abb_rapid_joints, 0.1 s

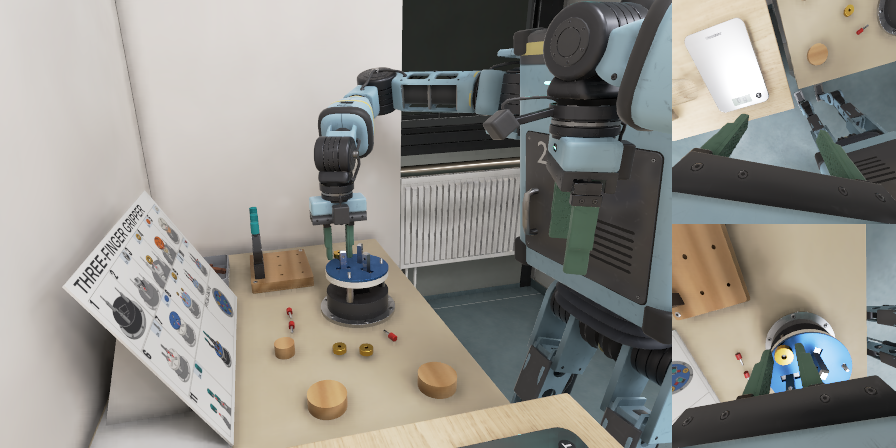R joints 102 50 -113 107 -92 71 -26, 420 -262 112, 0 -1 -100, -99 12 0, 31. L joints 98 50 -74 134 -78 101 -129, 291 194 282, 0 0 -100, -57 -82 0, 94. Torso joints 519. Base. Camera 663 553 473, -26 -91 -33, -96 29 -4
T_ROB_R: MoveAbsJ [102.3,49.7,-113.0,107.2,-92.3,71.3,-26.0], vmax, fine, tool0;
T_ROB_R: g_MoveTo 30.9;
T_ROB_L: MoveAbsJ [97.9,50.4,-74.1,134.3,-77.8,101.5,-129.4], vmax, fine, tool0;
T_ROB_L: g_MoveTo 94.4;
Set_torso [519.5];
Set_base [0.0,0.0,0.0];

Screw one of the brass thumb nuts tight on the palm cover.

T_ROB_R: MoveAbsJ [102.5,49.8,-113.0,107.3,-92.3,71.3,-55.0], vmax, fine, tool0;
T_ROB_L: MoveAbsJ [97.9,50.4,-74.0,134.4,-77.8,101.5,-129.3], vmax, fine, tool0;
